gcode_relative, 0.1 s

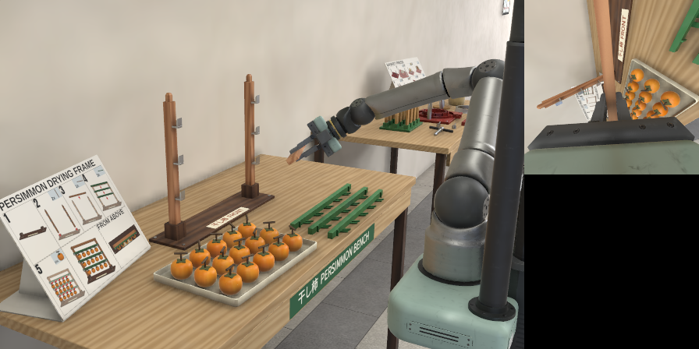R 556 -210 246, 71 42 -56, -57 -10 -81, 15. Base. Camera -226 1328 714, 48 -83 -29, -86 -50 0

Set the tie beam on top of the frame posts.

G91 G1 X17.5 Y7.3 Z15.3 A-1.5 B-0.6 C-2.9 S0.1
